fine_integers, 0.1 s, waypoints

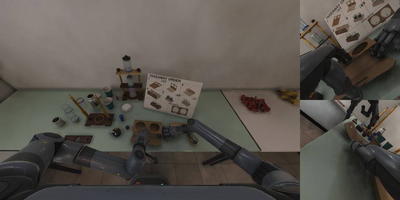R 422 -152 764, 4 24 -97, 8 97 24, 28, tips 58 103 74, 33 143 96, 6 154 101, -22 144 97. L 372 31 864, 29 -2 -96, -95 10 -29, 84, tips 16 3 124, 28 -98 125, 6 -98 125, -13 -40 66. Base. Head 0 49. Camera 125 1 1528, 66 0 -75, 0 -100 0
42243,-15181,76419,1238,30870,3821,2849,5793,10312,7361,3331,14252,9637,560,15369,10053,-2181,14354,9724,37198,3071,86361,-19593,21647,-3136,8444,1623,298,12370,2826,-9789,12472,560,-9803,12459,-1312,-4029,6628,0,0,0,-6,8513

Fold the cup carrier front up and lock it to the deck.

42119,-15803,75201,1257,31165,2911,1411,5883,10348,7381,3226,13718,10182,560,13536,11770,-2177,14236,9904,37171,3050,85728,-19486,21526,-3408,8349,1646,220,12374,2787,-9781,12478,560,-9662,12464,-1332,-4030,6602,-44,0,7,-24,8442
